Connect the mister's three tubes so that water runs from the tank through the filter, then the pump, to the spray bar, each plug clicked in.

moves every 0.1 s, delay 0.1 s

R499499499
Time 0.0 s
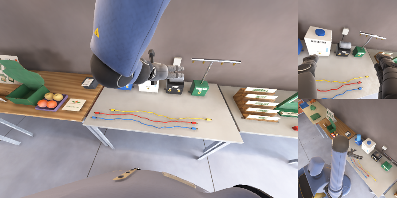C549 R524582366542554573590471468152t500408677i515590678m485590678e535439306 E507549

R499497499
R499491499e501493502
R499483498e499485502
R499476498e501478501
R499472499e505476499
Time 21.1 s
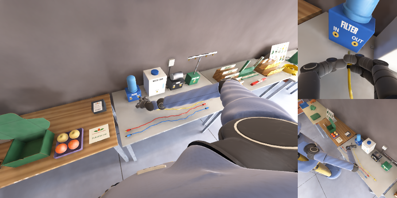C549 R485707420467564569578476558000t500488659i515500656m485518663e624611367 E476549

R494504516m500476485e493524489
R496502510e497516491
R497500504t500512494i500496498m500479487e498508496
Rt500509495i500498499m500480488
R499498499t500506498i500501501m500483490
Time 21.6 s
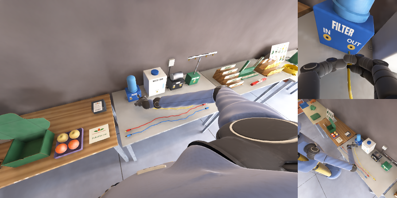C549 R482710427473565571581476553000t500488659i515500656m485518663e621621363 E476549

Rt500506497
hold
Rm500485491
hold
hold
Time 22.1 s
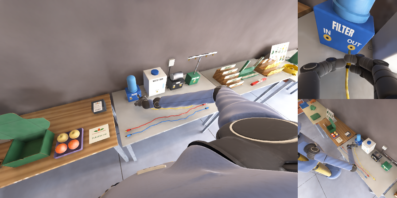C549 R482710427473564571581476553000t500486661i515501657m485516662e621621363 E476549

hold
hold
hold
hold
R498498500499502499500e498506497
R497497501497503498500e496513493
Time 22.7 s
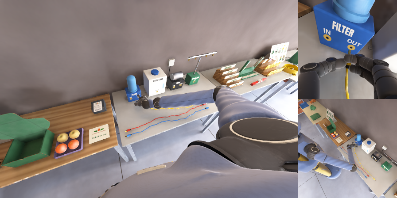C549 R482710427473564571581476553000t500486661i515501657m485516662e621621363 E476549

R496497501495504498500t500509494i500499499
R498498502494505498500e492522489
R497497502494505497500e489527487
R498498501494505497500t500511493i500498499m500484491e486531485
R497496502494505497500t500513491i500497498m500483490e482535481
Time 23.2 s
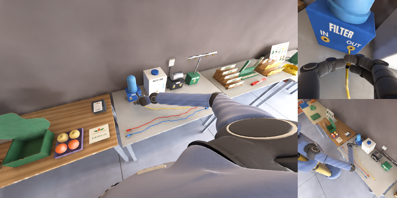C549 R481710428480571567584477549000t500486661i515501657m485516661e617631358 E476549

R498498502494506497500t500515490i500496497m500482489e479541476
R498498502495505497500t500516489i500495497m500480489e477539476
R499499502496504498500t500517488i500494496m500479488e478534478
R499498503e484523485
R498499503t500518488m500478487e490513491
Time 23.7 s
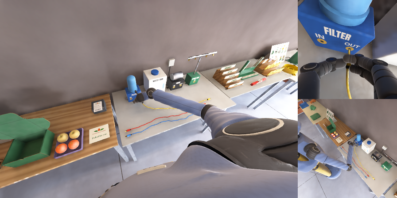C549 R481709430488579561587479544000t500486660i515499656m485517662e607649347 E476549

R497498504500501499500t500516490i500496498m500479488e493508495
R497498503t500513492i500498499m500482490e494506496
R498498502t500509495i500501501m500484492e497505496
R498498503t500510494i500500499m500484491e498505496
R498498503501500500500t500512492i500498498m500483490e498505495
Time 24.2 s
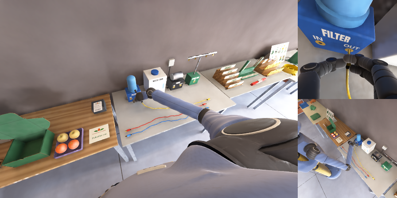C549 R480709432489579560587479544000t500486661i515499657m485517662e603655343 E476549

R498498503t500514491i500497498m500482490e499505495
R498498503t500516489i500496497m500481489e499504496
R498497504t500518488i500495496m500479488e498503497
R498497504i500494496e497503497
R498498505t500518487e497503497
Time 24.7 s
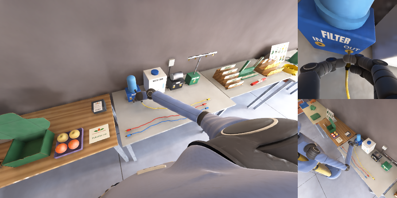C549 R480709433489579560587479544000t500486661i515499656m485516661e601659340 E476549

Ri500495497
hold
hold
hold
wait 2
R500497498e501502497
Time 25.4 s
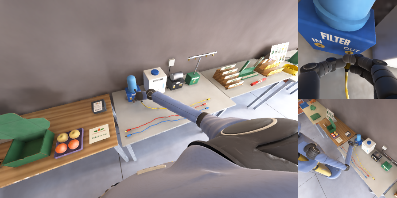C549 R479709433489579560587478544000t500486661i515498656m485516661e600660338 E476549

R502497494e503505492
R503499489t500518487i500496497m500481490e505506489
R504498488t500514490i500499499m500483492e506505489
R503498491t500511493i500501501m500486494
Rt500510493i500502500m500487494
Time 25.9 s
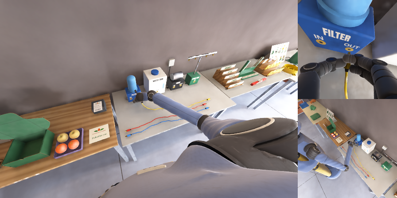C549 R481709431489579560587479544000t500486661i515498656m485516661e602662333 E476549

Ri500501500
hold
hold
R498498500498501499500e487511491
R497498502496501498500e472522482
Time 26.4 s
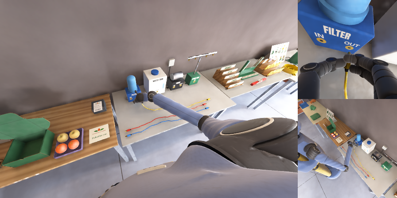C549 R481709429489579561587478544000t500486661i515500657m485516661e602662333 E476549

R495499503495502498500t500512492e460529476
R497499504494502497500t500513491i500498499m500486494e455529475
R497499503494502497500t500515489i500497498m500484493e455524478
R498499503495502498500t500516488i500496497m500483492
R498498503t500518487i500495497m500482491
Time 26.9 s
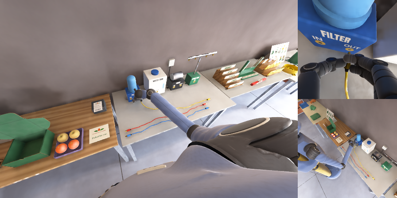C549 R480709431493585553588480544000t500486661i515499657m485516661e583676321 E476549

R498498504t500519485i500494496m500480490e492502500
R498498504t500518486i500496497m500481491
R498499503t500515489i500499499m500484493
R498498502t500512491i500501500m500487494
R498498501t500511492i500501501m500488495
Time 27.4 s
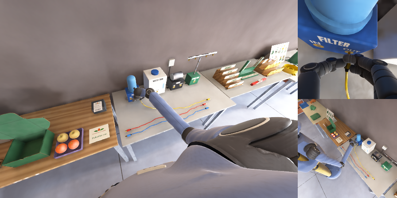C549 R479709434494586551588480544000t500486661i515499656m485516661e576678320 E476549

R499497501t500512491i500500499m500486494
R499498501t500514490i500498499m500485494
R499498502t500516488i500497498m500484493
R499498502t500517487i500496497m500482492
R498498503t500519486i500495497m500481491
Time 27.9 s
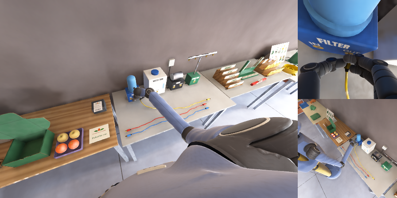C549 R479710435494586551588480544000t500486661i515499656m485516661e576677321 E476549

R498498504t500519485i500494496
hold
hold
hold
hold
Rt500511493i500498499m500490496
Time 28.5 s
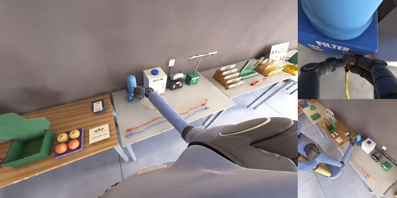C549 R478709436494586551588480543000t500486661i515498656m485516662e576677322 E476549

R500498499t500501500i500499500m500499500
Rt500498500i500502500m500501500
R500498498t500497499i500503499m500503500
R500498496502499500500t500496499i500504500m500504500
R501499494505497501500t500493499i500512501m500507499
R502499493508495502500t500494499i500517503
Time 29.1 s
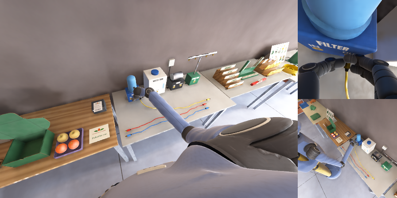C549 R479709435494585552588480544004t500483661i515501656m485519662e578677322 E476549

R502499493510494503500t500497498i500515503m500501499e559472520
R502500493511493504500m500497499e559467520
R501500492512491505500t500501499i500504501e558460523
R502500492514490505500i500502501e554456525
R503502493515490505500e544464518
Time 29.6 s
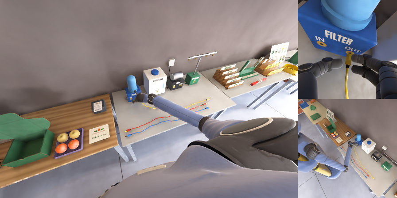C549 R479709433484574565584475549019t500478659i515518659m485521660e606661333 E476549

R503502494514491505500e531474511
R502500496e517486505
hold
hold
hold
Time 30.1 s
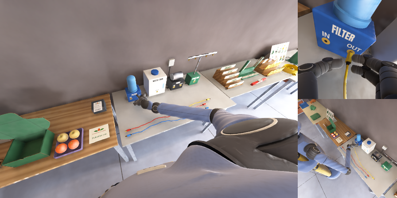C549 R480710431473561574580471553019t500479659i515519660m485520660e619649339 E476549

hold
R500499499t500505500i500495500m500495500
R500500499
R500500499501500500500t500505500i500495500m500495500
Rt500504500i500495500m500495500
Rt500503500i500495500m500495500
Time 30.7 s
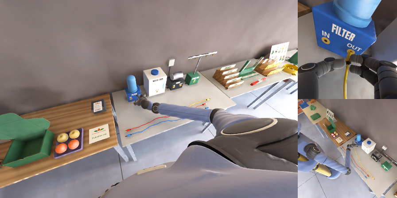C549 R480710431472561574580471553009t500483659i515515660m485516660e619649339 E476549

Rt500503500i500495500m500495500
Rt500504500i500495500m500495500
Rt500504500i500495500m500499500
Rt500500499i500495500
Rt500501499i500499500m500498499
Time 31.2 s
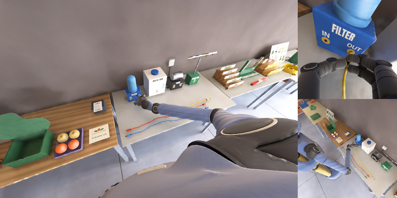C549 R480710431472561575580471553000t500488660i515507660m485512661e619649339 E476549

R498498500t500506497i500497498m500493497
R498498500t500511494i500494496m500490495
R497498503t500514491i500492494m500487493
R497498505i500493496m500486493
R496497507
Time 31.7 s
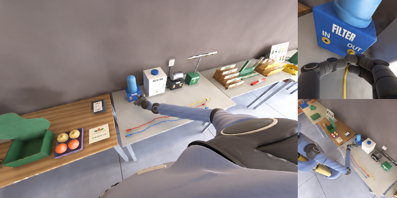C549 R480710431473561574580471553000t500488659i515501657m485512661e618650339 E476549

R496498509
R496498510
R495497512
R495497512
R497497510
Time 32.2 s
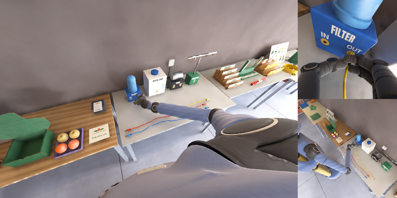C549 R479711433473561574580471553000t500489658i515500657m485513661e617650340 E476549

hold
R497497511
R496497511
R496496510
R498496507
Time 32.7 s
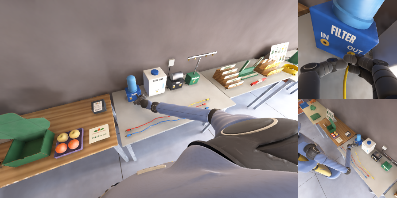C549 R478711434473561574579471553000t500490656i515500656m485513661e616651340 E476549

R499495503
R502496497e506495501
R503496493
R503496493
Rt500513492i500495497m500485491
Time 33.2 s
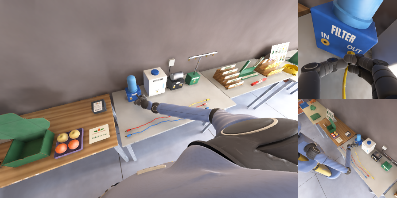C549 R480710432472561575580471553000t500490658i515500657m485512662e618650339 E476549

R501497495500500500500m500485491
hold
hold
Rt500512492
R501498495t500505495i500502499m500492493
R502498494t500492499i500515502m500505497
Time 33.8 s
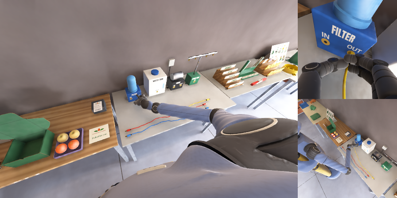C549 R480710432472561574580471553000t500491658i515501657m485512663e619649339 E476549

Rt500483500i500521502m500511497
R501499495t500482502i500517502m500516499
R500498496i500514501m500512500
R503492495t500495501i500508501m500505500
R509484493m500501500
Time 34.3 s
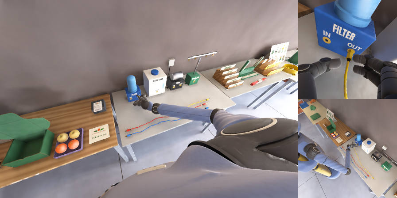C549 R480710430472561574580471553029t500473659i515524659m485526660e619649339 E476549

R521478492500501500500t500499500e523486496
R533476492500502500500e531481495
R542478493501505500500e535479492
R548482495501508500500e534479490
R552484498500510500500e534477490
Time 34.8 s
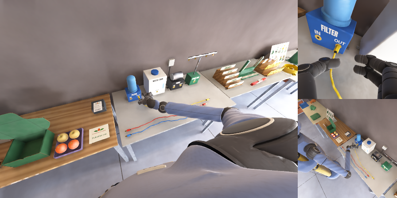C549 R494700427475561575581471550032t500472659i515526660m485527660e632642336 E476549

R553488498500510500500e533477489
R553490499501510500500e531477489
R553492500501511500500e529476490
R554493501501511500500e528475490
R554495501501511499500e527475490
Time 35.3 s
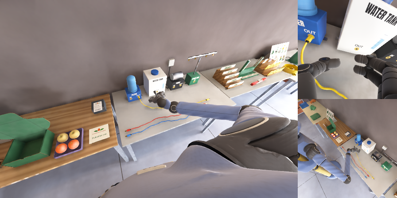C549 R522694426488560579589472535032t500472659i515526660m485527660e649629330 E476549

R554495501501511499500e525474490
R554495502501511499500e524474490
R554496502500512500500e522475490
R553498502500512500500e520476490
R553499502501512500500e519476490
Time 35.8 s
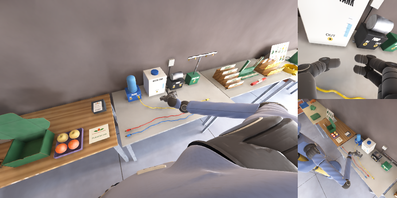C549 R555693428506560580595472514032t500472659i515526660m485527660e662616325 E476549

R554499503501512499500e517477491
R554500503500513499500e516479490
R553500503500513500500e514481490
R553501503501514500500
R554501504501514499500
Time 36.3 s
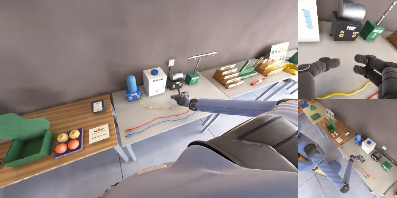C549 R584693430523559577596472493032t500472659i515526660m485527660e671604320 E476549

R553503504500514499500
R553504504500515500500
R551504504501515500500
R551504504501516500500e500532468
R551505505500517499500e493549461
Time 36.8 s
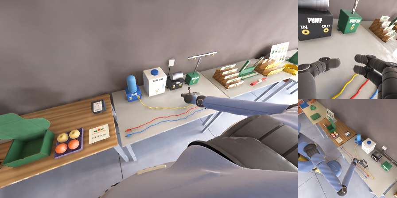C549 R613696432542558570591472468032t500472659i515526660m485527660e675602311 E476549

R553508504500518499500e487553463
R553508505501519499500e483544478
R551510505502520499500e481538490
R547511506502520499500e479531502
R543511506502520499500e479524512
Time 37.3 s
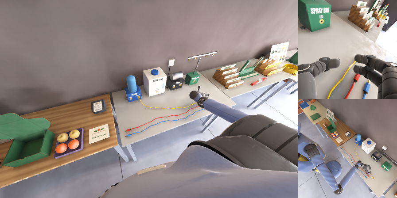C549 R639700435561559554577473443032t500472659i515526660m485527660e668627295 E476549

R538512506501520499500
R532513506501520499500
R524512505501517499500
R516510504501514499500
R511509502501509500500
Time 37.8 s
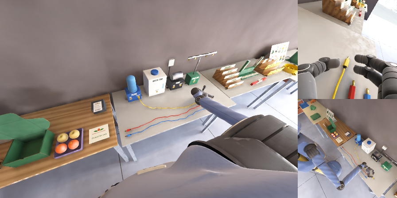C549 R660708437576558529551474418032t500472659i515526660m485527660e659636303 E476549

R508508502500504500500
R504506500
hold
hold
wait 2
R502503499t500501500
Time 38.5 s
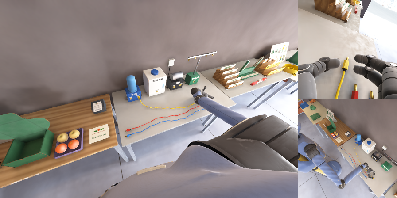C549 R663711438578557525546474415032t500472659i515526660m485527660e655638306 E476549

R504508498501501500500t500504499i500497499m500497499
R505513498t500504500i500497500m500497500
R504514499t500503499i500498499m500498499
R503512499t500507497i500494498m500494498
R501509499t500499500i500499500m500499500
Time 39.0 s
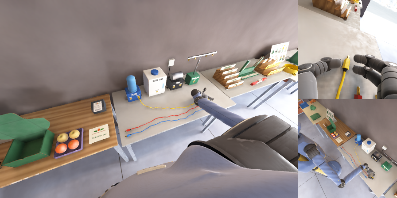C549 R666718438578557524545474415026t500476658i515524659m485524659e653641306 E476549

R501505498t500503499i500496499m500496499
R500503498t500498502i500500502m500500502
R500500499t500502500i500498500m500498500
R500499499500501500500t500499501i500501501m500501501
Rt500498501
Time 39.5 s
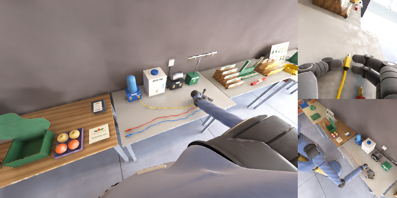C549 R666720438578557524545474415020t500478658i515521659m485520659e652642306 E476549

hold
Rt500503501i500496500m500496500
Rt500505501
Ri500495500m500495500
Rt500504500i500495500m500495500
Rt500503500i500496500
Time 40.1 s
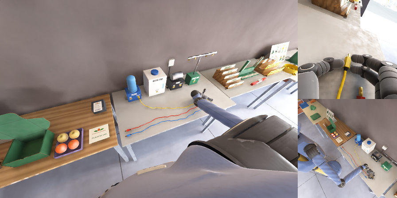C549 R666720438578557524545474414014t500481659i515518660m485518660e652643306 E476549

Rt500503500i500495500m500495500
Rt500498499i500495500m500501500
Rt500498499i500495500m500500499
Ri500495500
Rt500504498i500499499m500497499
